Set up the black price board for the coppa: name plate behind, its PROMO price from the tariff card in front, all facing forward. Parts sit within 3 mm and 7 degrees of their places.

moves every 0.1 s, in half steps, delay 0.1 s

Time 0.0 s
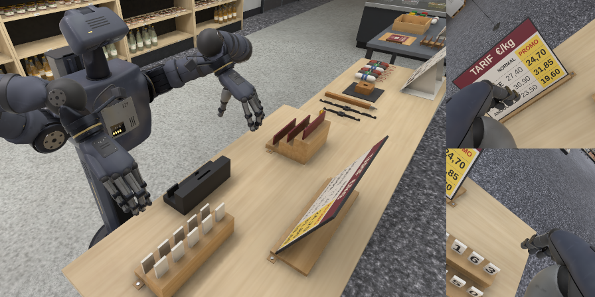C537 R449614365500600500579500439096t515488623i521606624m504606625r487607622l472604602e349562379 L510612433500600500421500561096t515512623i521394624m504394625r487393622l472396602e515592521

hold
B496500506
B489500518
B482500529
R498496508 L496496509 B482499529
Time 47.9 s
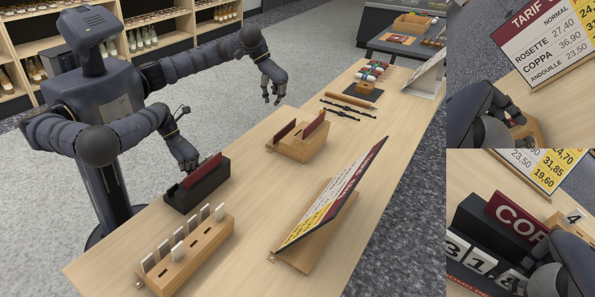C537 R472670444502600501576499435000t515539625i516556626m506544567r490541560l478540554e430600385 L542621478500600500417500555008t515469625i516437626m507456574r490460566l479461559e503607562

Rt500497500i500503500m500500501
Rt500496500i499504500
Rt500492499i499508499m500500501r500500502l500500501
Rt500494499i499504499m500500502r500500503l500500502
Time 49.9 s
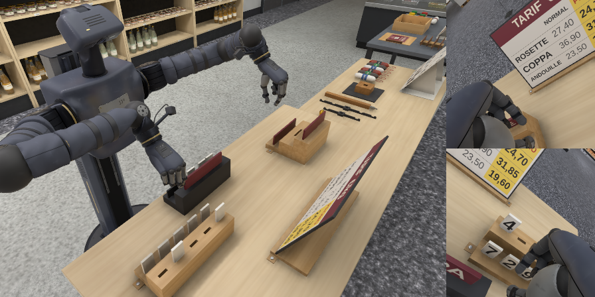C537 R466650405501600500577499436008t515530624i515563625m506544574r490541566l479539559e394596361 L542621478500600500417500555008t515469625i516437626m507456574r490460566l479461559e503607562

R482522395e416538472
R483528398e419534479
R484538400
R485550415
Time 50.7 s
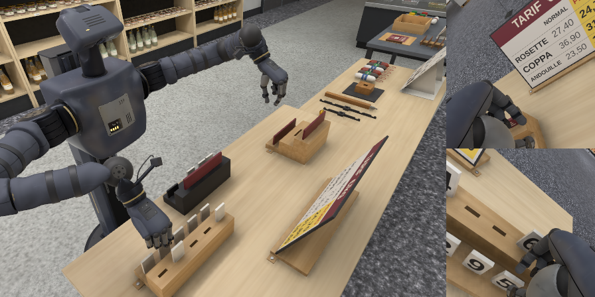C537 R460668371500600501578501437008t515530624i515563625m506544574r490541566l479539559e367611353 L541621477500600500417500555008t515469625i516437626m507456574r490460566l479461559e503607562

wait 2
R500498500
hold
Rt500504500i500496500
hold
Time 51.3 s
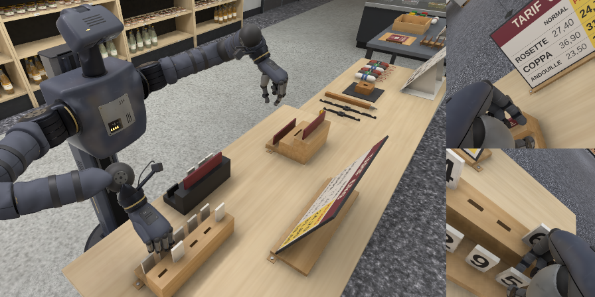C537 R460672371500600501578500437008t515530624i515563625m506544574r490541566l479539559e367613353 L541621478500600500417500555008t515469625i516437626m507456574r490460566l479461559e503607562

R500500500t500504500i500495500
Rt500504500i501495500
Rt500504500i501495500
Rt500504500i501495500
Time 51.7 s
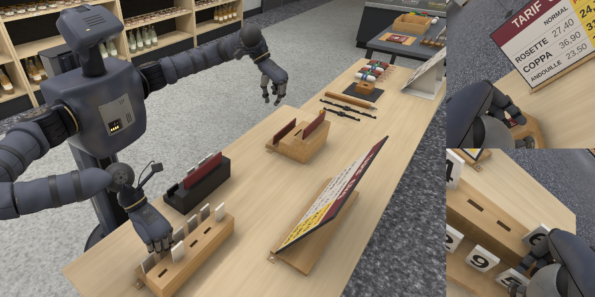C537 R460672371500600500578500437001t515535624i516558626m506544574r490541566l479539559e367613353 L541621478500600500417500555008t515469625i516437626m507456574r490460566l479461559e503607562

Rt500501500i500498500
Rt500504498i500495498m500500499r500500499
Rt501505498i501494498m500500497r500500497l500500497
Rt501507498i501493498
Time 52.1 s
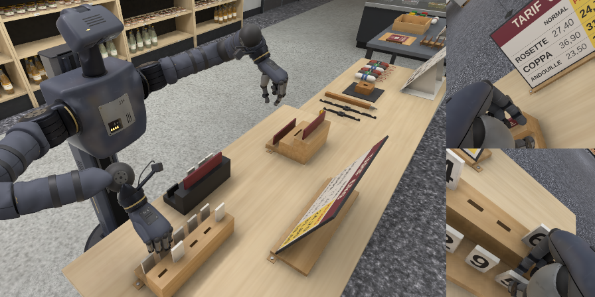C537 R460671371500600500578500437000t515536624i516555626m506544574r490541566l479539559e367613353 L541621478500600500417500555008t515469625i516437626m507456574r490460566l479461559e503607562

R500492500i501494498m500500497r500500497
R500476500m500500497r500500497l500500498e498486501
R500452504m500500497l500501498e499476503
R499430512e503468505
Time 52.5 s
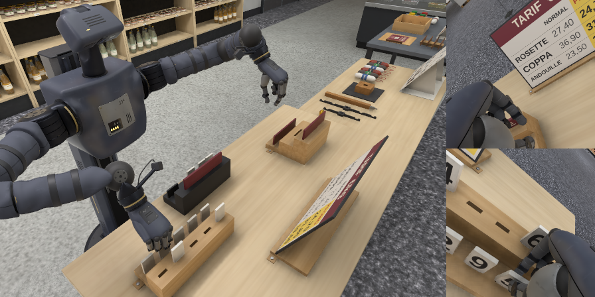C537 R460669371500600500578500437000t515537624i516555626m506544570r491541562l479540556e367612353 L542621477500600500417500555008t515469625i516437626m507456574r490460566l479461559e503607562

R501418529m500500498r499501498l500501498
R505418549497500499500
R506432569
R507446582500500500500
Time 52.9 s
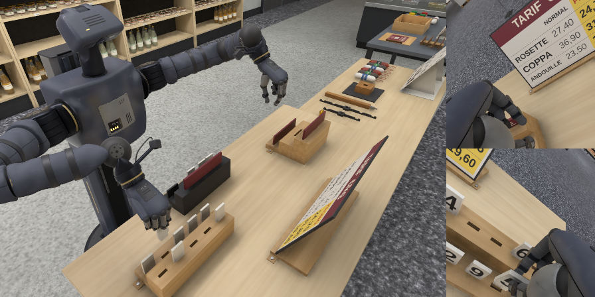C537 R460653377501600500578499437000t515537624i516555626m507544567r490541559l478541554e369605354 L541621477500600500417500555008t515469625i516437626m507456574r490460566l479461559e503607562

R508460590e558456517
R508470595e566454522
R509480599500500500500e573458528
R509484599e576462533
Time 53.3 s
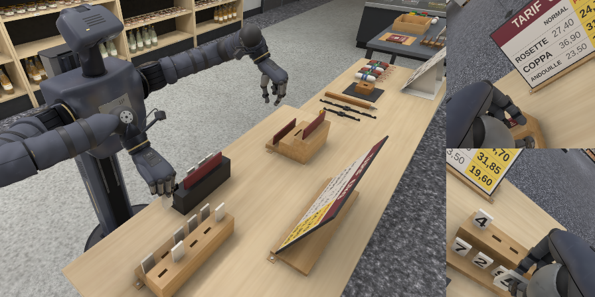C537 R462644396501600499578499437000t515537624i516555626m507544567r490541559l478541553e382596357 L541621477500600500417500555008t515469625i516437626m507456574r490460566l479461559e503607562

R509486599499498498500e579464540
R509486599e578462545
R508488597e577464553
R508488593e572468557
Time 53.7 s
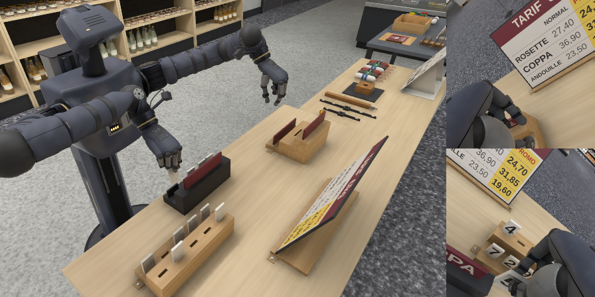C537 R464641417502600499578498438000t515537624i516555626m507544567r490541559l478541553e398588366 L542621477500600500417500555008t515469625i516437626m507456574r490460566l479461559e503607562

R507490580e560472555
R505492563
R502494539
R499498516
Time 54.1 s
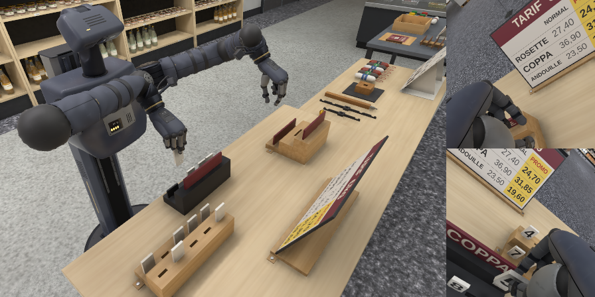C537 R465639435502600498578498437000t515537624i516555626m507544567r490541559l478541553e412581378 L542621478500600500417500555008t515469625i516437626m507456574r490460566l479461559e503607562

hold
hold
hold
R503516496
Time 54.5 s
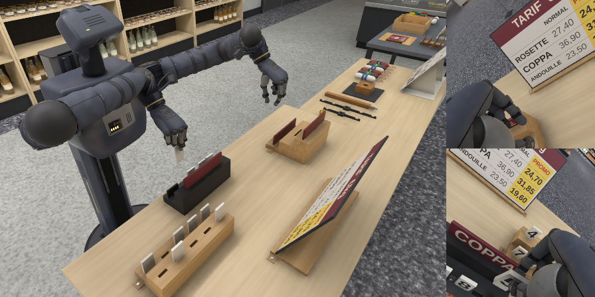C537 R465638437502600499578498437000t515537624i516555626m507544567r490541559l478541553e413581379 L541621477500600500417500555008t515469625i516437626m507456574r490460566l479461559e503607562

R503536494503502501500
R503560494505502504500
R503576496505502506500
R502582499
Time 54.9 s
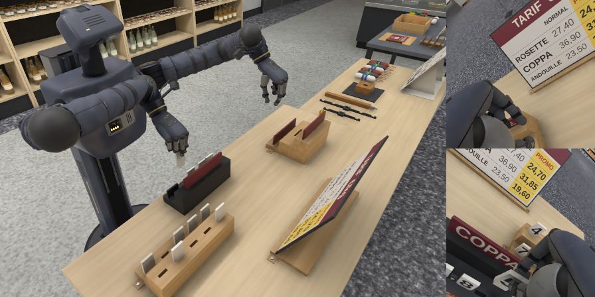C537 R466646436500600500577500437000t515537624i516555626m507544567r490541559l478541553e415585378 L541621478500600500417500555008t515469625i516437626m507456574r490460566l479461559e503607562

R500578500
R498566501e519530502
R498550501e514522502
R500526500e507512501
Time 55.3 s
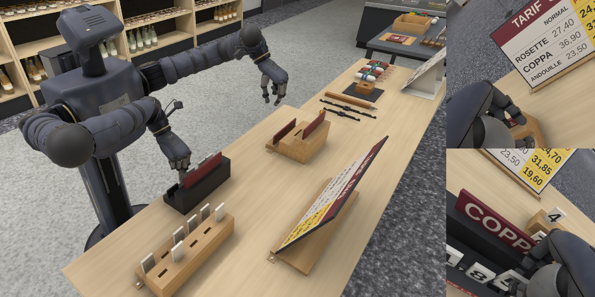C537 R466662436498600502577502436000t515537624i516555626m507544567r490541559l478541553e420594377 L542621478500600500417500555008t515469625i516437626m507456574r490460566l479461559e503607562

hold
hold
hold
hold
hold
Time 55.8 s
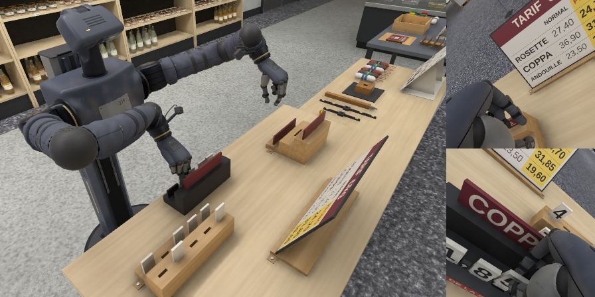C537 R466666436499600502577502436000t515537624i516555626m507544567r490541559l478541553e421595377 L542621478500600500417500555008t515469625i516437626m507456574r490460566l479461559e503607562

R500502500
hold
R498506501
R498510501
R499512498
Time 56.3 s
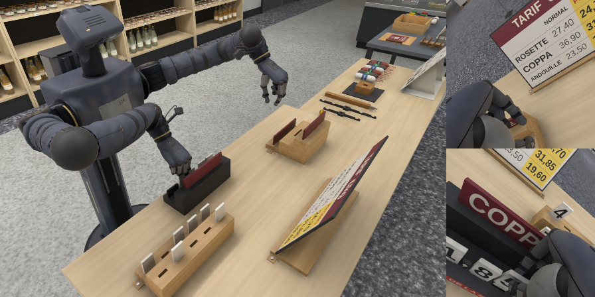C537 R466667436499600502577502436000t515537624i516555626m507544567r490541559l478541553e421596378 L542621478500600500417500555008t515469625i516437626m507456574r490460566l479461559e503607562

R499512498
R500514500
R500514500
R500510500
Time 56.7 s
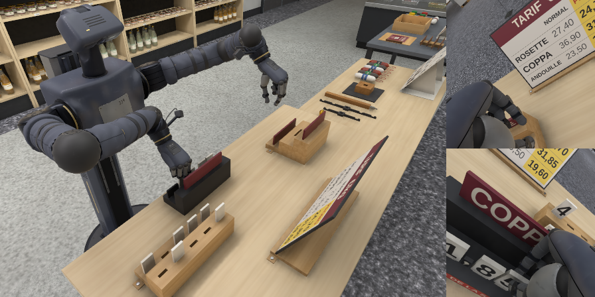C537 R466669436499600502577502436000t515537624i516555626m507544567r490541559l478541553e422598378 L542621478500600500417500555008t515469625i516437626m507456574r490460566l479461559e503607562

hold
hold
Rt500504499i501495499
Rt500501500i500498500
Rt500499500i500501500
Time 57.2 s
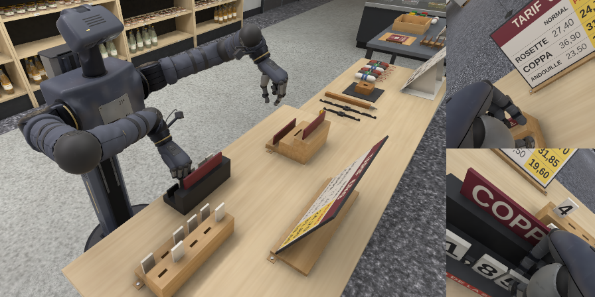C537 R466670436499600502577502436000t515537624i516555626m507544567r490541559l478541553e422598378 L541621478500600500417500555008t515469625i516437626m507456574r490460566l479461559e503607562

Rt500498500i500502500
Rt500497500i499504500
Rt500496500i499505500
Ri499506500m500500502r500500502l500500502
